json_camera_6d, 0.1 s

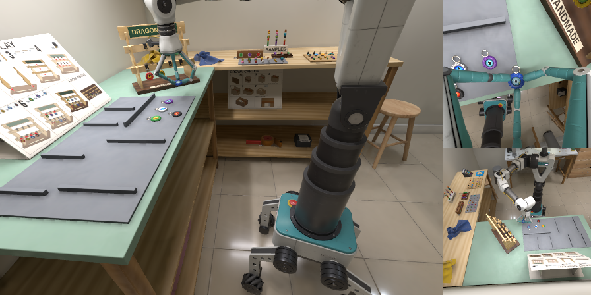R -173 -251 846, 6 71 70, 71 -53 47, 28, tips 0 -20 166, 17 10 167, -18 11 167. Base. Camera 1143, -5 -82 -58
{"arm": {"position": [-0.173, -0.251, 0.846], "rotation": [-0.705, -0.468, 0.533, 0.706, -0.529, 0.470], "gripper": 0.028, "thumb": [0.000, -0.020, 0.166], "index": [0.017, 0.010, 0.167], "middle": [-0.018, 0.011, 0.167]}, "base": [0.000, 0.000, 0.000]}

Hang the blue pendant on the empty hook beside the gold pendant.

{"arm": {"position": [-0.194, -0.277, 0.859], "rotation": [-0.454, -0.737, 0.502, 0.890, -0.398, 0.221], "gripper": 0.014, "thumb": [0.000, -0.009, 0.160], "index": [0.004, 0.002, 0.160], "middle": [-0.005, 0.002, 0.160]}, "base": [0.000, 0.000, 0.000]}
